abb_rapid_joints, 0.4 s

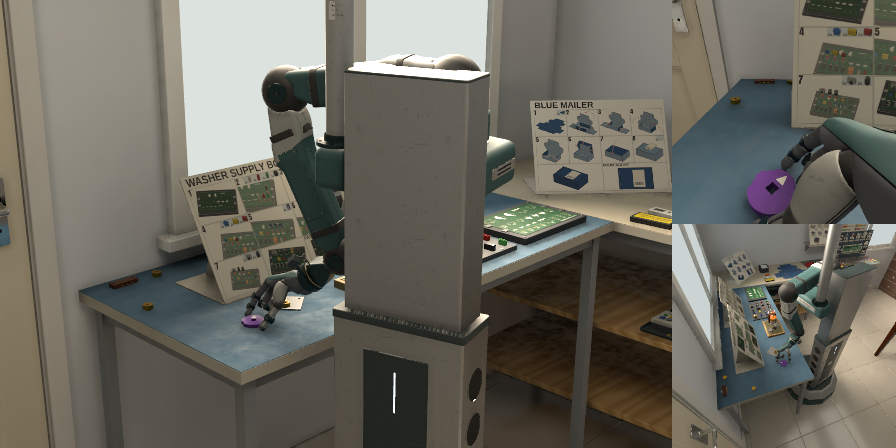R joints -99 89 116 -78 55, -38 394 794, -55 34 -76, 53 85 0, 42, tips 15 7 125, 15 85 125, 6 44 71. Torso joints 826. Base. Camera -1616 -754 1625, 82 49 -31, 51 -86 -1
MoveAbsJ [-98.9,88.6,116.5,-77.6,54.6], vmax, fine, tool0;
g_MoveTo 42.1;
Set_thumb [15.0,7.5,124.6];
Set_index [15.2,85.5,125.4];
Set_middle [6.4,43.6,71.3];
Set_torso [826.2];
Set_base [0.0,0.0,0.0];

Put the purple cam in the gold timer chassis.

MoveAbsJ [-99.1,85.6,117.5,-71.9,48.3], vmax, fine, tool0;
g_MoveTo 45.2;
Set_thumb [15.3,4.5,124.0];
Set_index [15.3,85.4,125.0];
Set_middle [6.4,43.6,74.1];
